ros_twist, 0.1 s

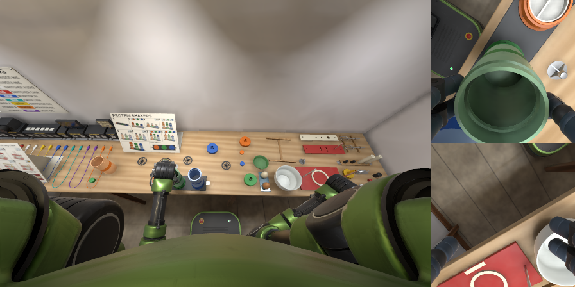R 190 -520 213, 0 0 -100, 48 88 0, 88, tips 0 -53 145, 12 52 147, -12 52 147. L 358 243 174, -1 1 -100, 89 46 -1, 70, tips 0 43 145, 12 -44 147, -12 -43 146. Base. Camera 98 0 968, 51 0 -86, 0 -100 0

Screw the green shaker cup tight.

right_twist: {linear: {x: 0.000, y: 0.000, z: 0.000}, angular: {x: 0.00, y: 0.00, z: 0.00}}
right_gripper: {position: 0.089}
right_thumb: {thumb_x: 0.000, thumb_y: 0.000, thumb_z: 0.000}
right_index: {index_x: 0.000, index_y: 0.000, index_z: 0.000}
right_middle: {middle_x: 0.000, middle_y: 0.000, middle_z: 0.000}
left_twist: {linear: {x: 0.004, y: -0.001, z: 0.000}, angular: {x: 0.02, y: -0.03, z: -0.41}}
left_gripper: {position: 0.055}
left_thumb: {thumb_x: 0.000, thumb_y: 0.027, thumb_z: 0.013}
left_index: {index_x: 0.000, index_y: -0.024, index_z: 0.008}
left_middle: {middle_x: 0.000, middle_y: -0.023, middle_z: 0.007}
cmd_vel: {linear: {x: 0.000, y: 0.000}, angular: {z: 0.00}}
